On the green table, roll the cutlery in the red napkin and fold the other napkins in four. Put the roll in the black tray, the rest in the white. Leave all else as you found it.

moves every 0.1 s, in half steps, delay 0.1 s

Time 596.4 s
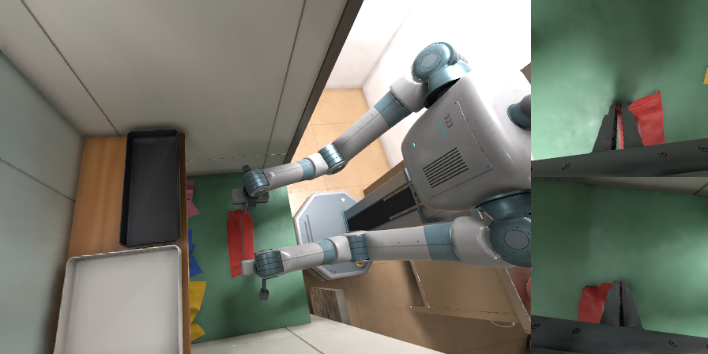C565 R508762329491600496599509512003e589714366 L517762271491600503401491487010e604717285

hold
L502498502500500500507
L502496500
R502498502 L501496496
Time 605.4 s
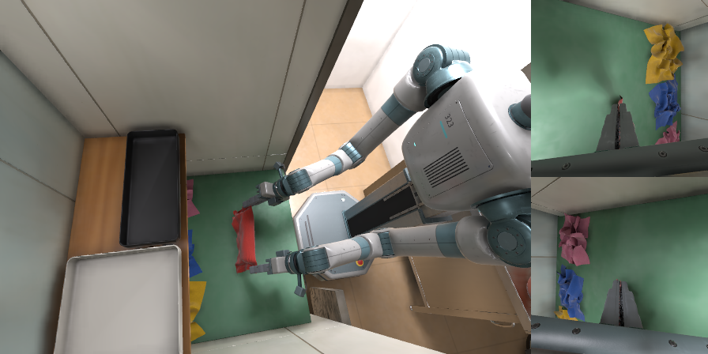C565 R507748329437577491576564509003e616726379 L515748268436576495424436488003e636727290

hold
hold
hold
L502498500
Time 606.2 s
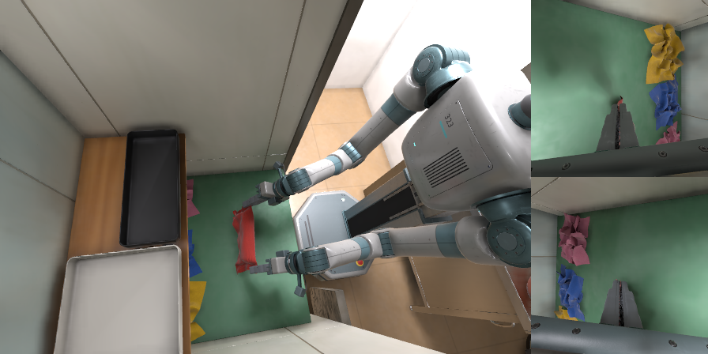C565 R507748329437577491577564509003e616726380 L515748268436576495424436488003e636727290

hold
R496476503501504504500 L498474502501502504500
R493452504500508508500 L493452504500504508500
R489434504500510510500 L489434504500506510500e479500486
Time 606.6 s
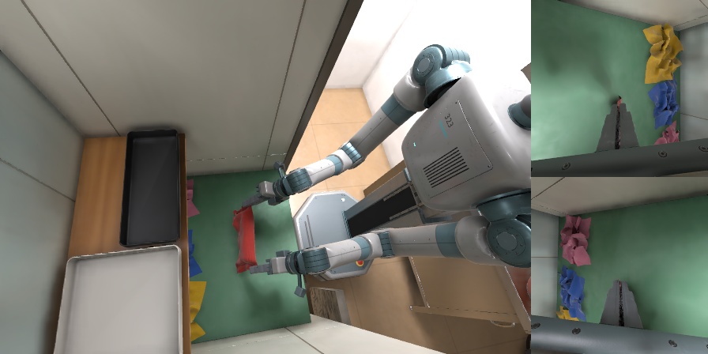C565 R507746329436576491576565508003e616726379 L515746268435576495425435489003e636727290

R487432507500510510500 L487432505500506510500e476498485
R485432507500510510500 L485430505502506510500
R483430508500510510500 L483430508502506510500
R480428510500510510500e472490481 L482430510500506508500
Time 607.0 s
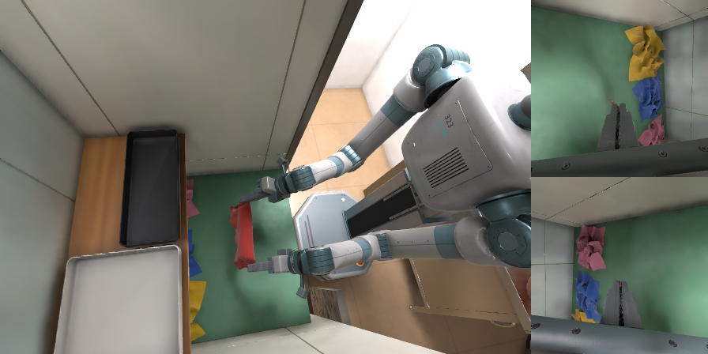C565 R504734330431572495572569503003e614725375 L512734269430572498429430491003e632727288

R478428511500508510500e463488487 L478426511500504508500
R476426513502508510500e444486508 L476426513500504510500
R475426516502510510500e437482513 L475424516500504510500
R473424516502510510500e440480505 L473424516500506510500
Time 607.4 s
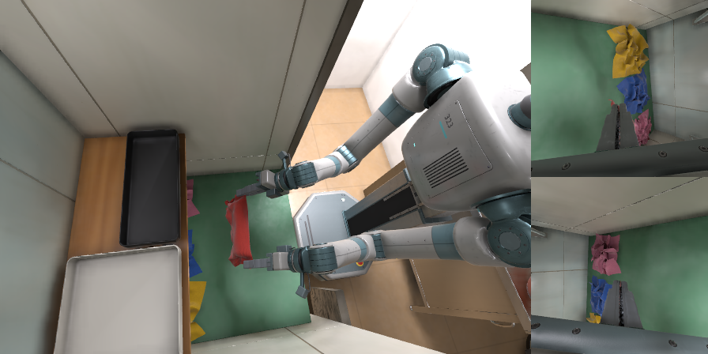C565 R500721332427568500568573500003e608723373 L508721271426568500432427493003e625725288

R473428516502510508500e451480492 L473428516500506508500
R484450510501506506500 L484450510499504506500
R493476506
hold
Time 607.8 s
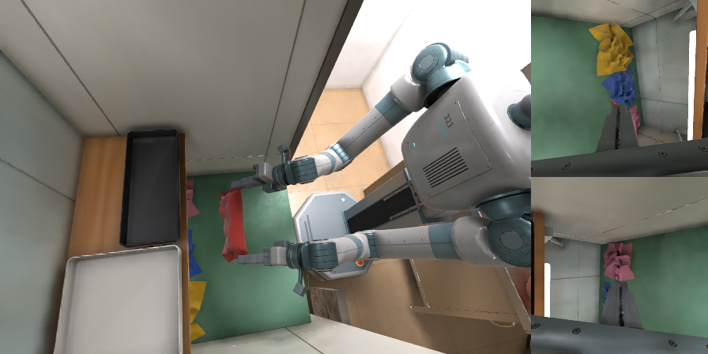C565 R495710334424565504565576497003e599720373 L503711273424565502435424495003e617723287

L502496502
hold
hold
hold
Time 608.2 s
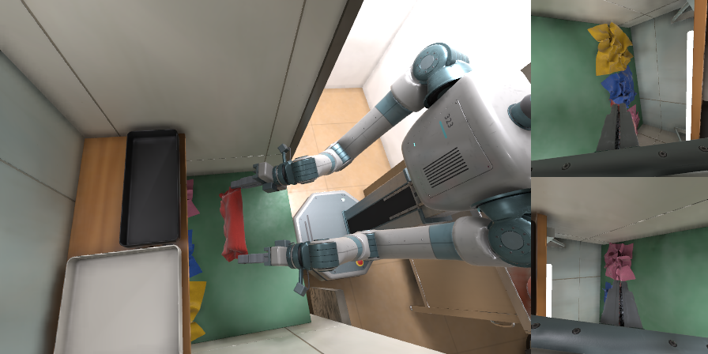C565 R495710334424564504564577497003e598720373 L503710273423564502436423495003e617723287

hold
hold
hold
hold
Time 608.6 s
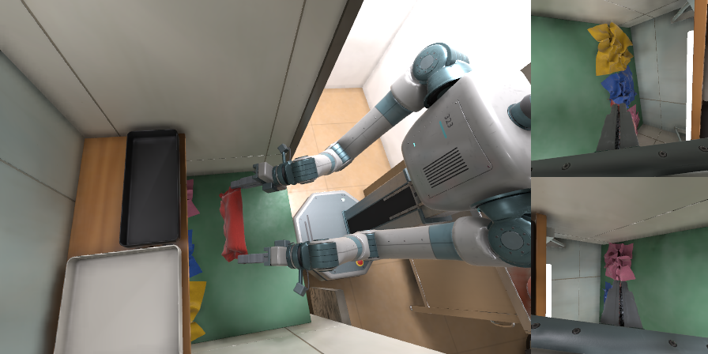C565 R495710334424564504564576497003e598720373 L503710273423564502436423495003e617723287

hold
hold
Le499502488
Le502504471
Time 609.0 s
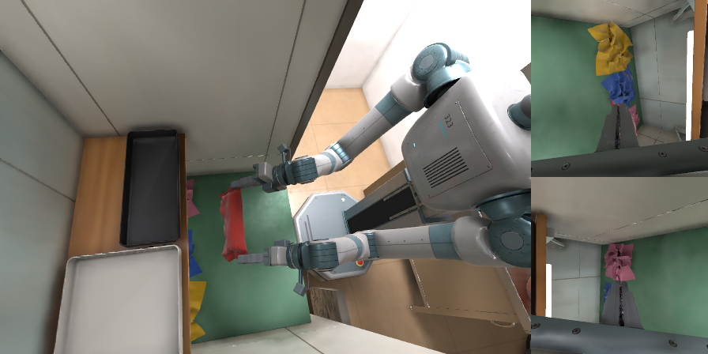C565 R495710334424564504564576497003e598720373 L503710273423564502436423495003e617723287

Le502504463
hold
hold
hold
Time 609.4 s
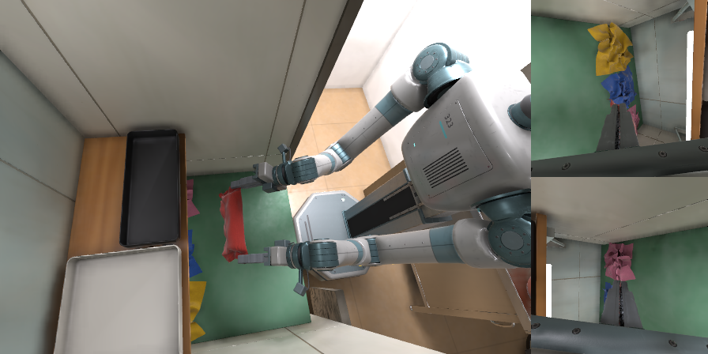C565 R495710334424564504564576497003e598720373 L503710273423564502436423495003e618723283

hold
B499501500
hold
hold
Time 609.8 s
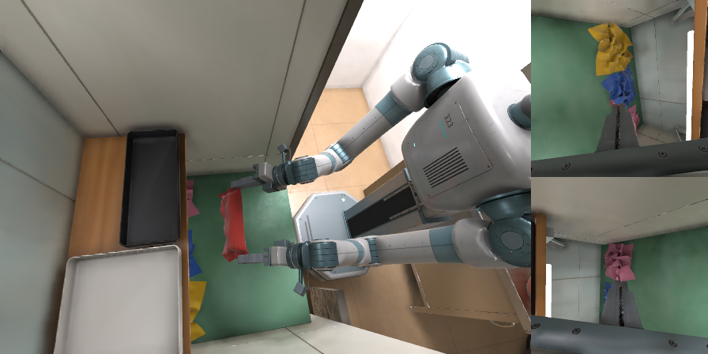C565 R495710334424565504564576497003e599720373 L503710273423564502436424495003e618723282

hold
hold
B499501500
hold
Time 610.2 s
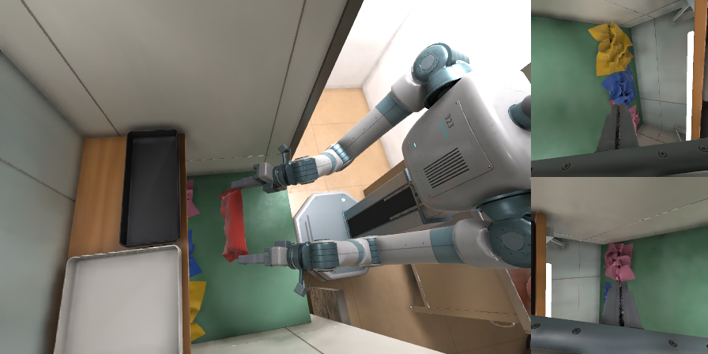C565 R495710334424564504564576497003e599720373 L503710273423564502436423495003e618723282

B499502500
B499502500
B498502500
B498502500
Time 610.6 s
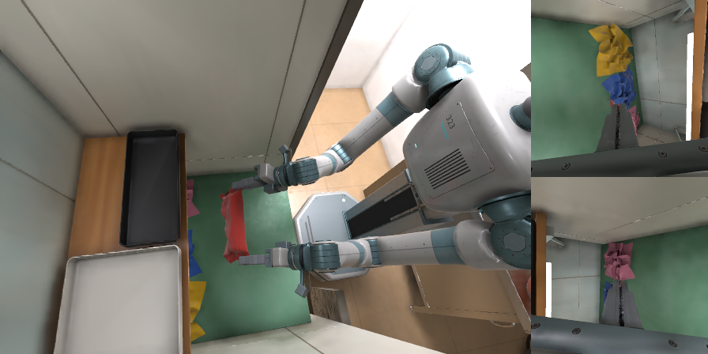C565 R496710333424564504564576497003e599720372 L504710272423564502436423495003e619723281

B498503500
B498503500
B498503500
B498503500
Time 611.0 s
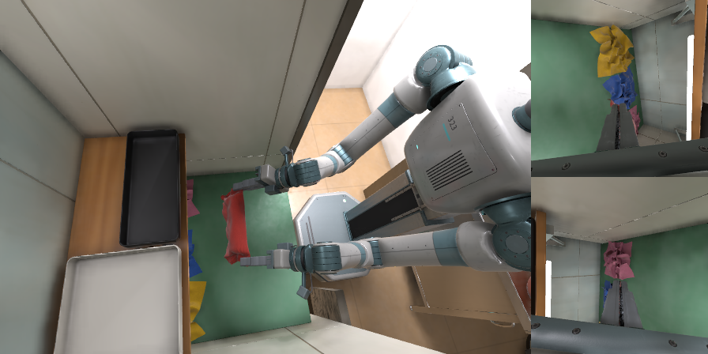C565 R497710332424564504564576497003e600720371 L505710271423564502436423495003e620723281

B497504500
B497504500
B497504500
B497503500
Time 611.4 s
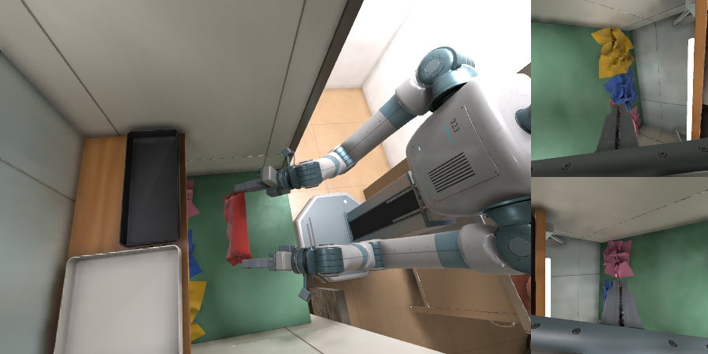C565 R499710330424564504564576497003e602720370 L506710270423564502436423495003e621723279

B497504500
B497504500
B497504500
B497504500
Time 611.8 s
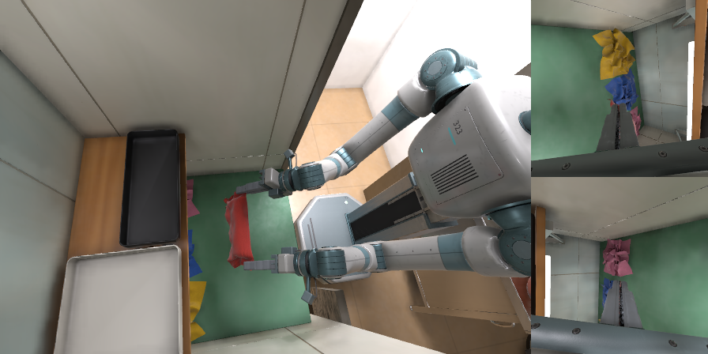C565 R500710329424564504564576497003e603720368 L508710268423564502436423495003e622723278

B497505500
B497505500
B497504500
B496504500
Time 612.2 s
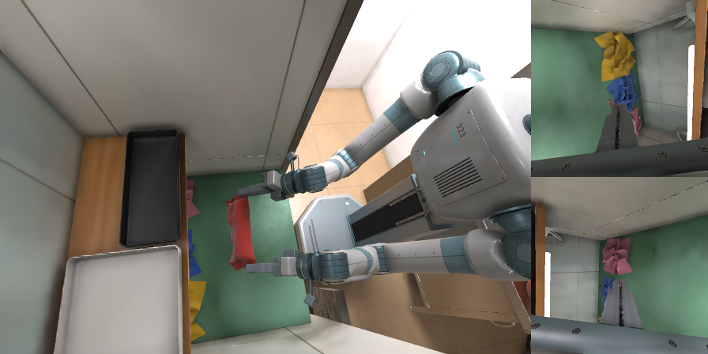C565 R502710327424564504564576497003e605720367 L510710266423564502436423495003e624723276

B496504500
B497504500
B497504500
B497505500
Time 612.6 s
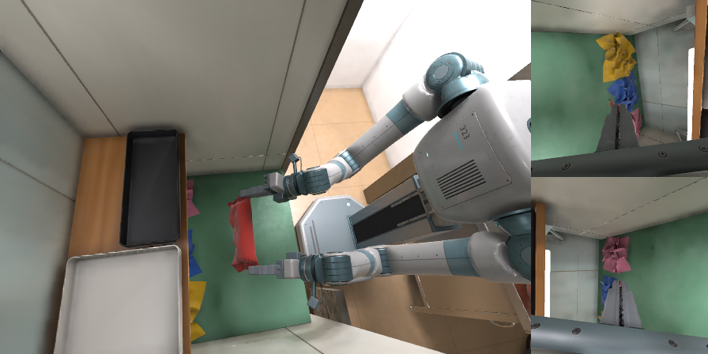C565 R503710326424564504564577497003e606720365 L511710265423564502436423495003e626723274

B497504500
B497504501
B497504501
B497504500
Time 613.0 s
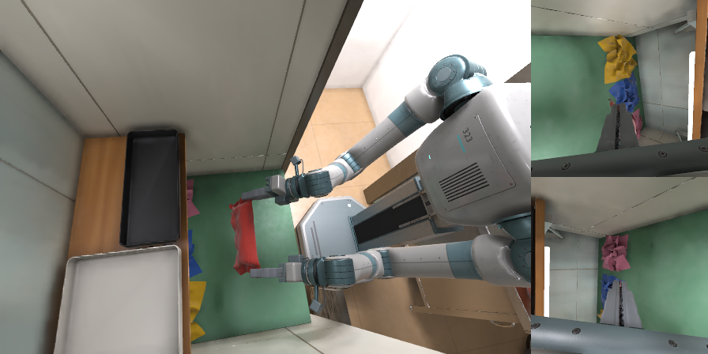C565 R505710324424564504564576497003e608720363 L513710263423564502436423495003e627723273

B498503499
B498503500
B498503500
B498503500
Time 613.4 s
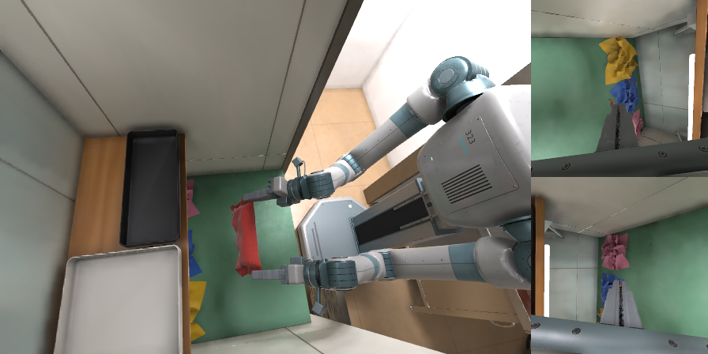C565 R506710322424564504564576497003e609720362 L514710262423564502436423495003e628723271

B498502500
B498502500
B498502500
hold
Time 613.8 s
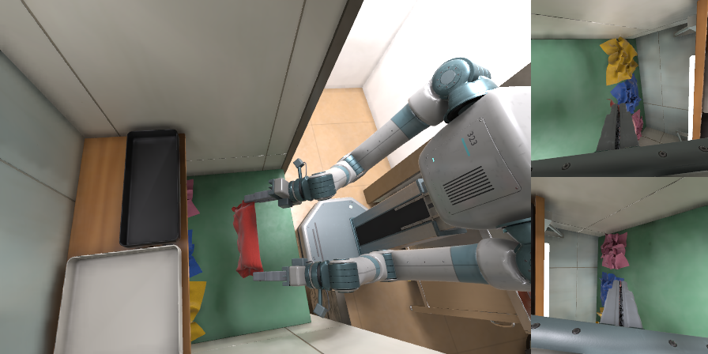C565 R507710322424564504564576497003e610720361 L515710261423564502436423495003e629723270

B499502500
hold
hold
hold
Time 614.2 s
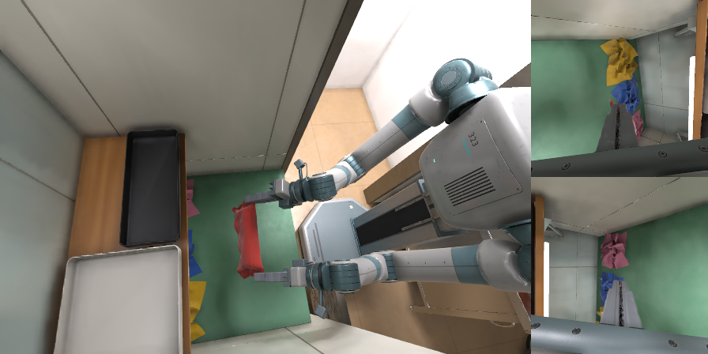C565 R507710321424564504564576497003e611720360 L515710260423564502436423495003e630723270

B499500500
B499501500
B499502500
hold
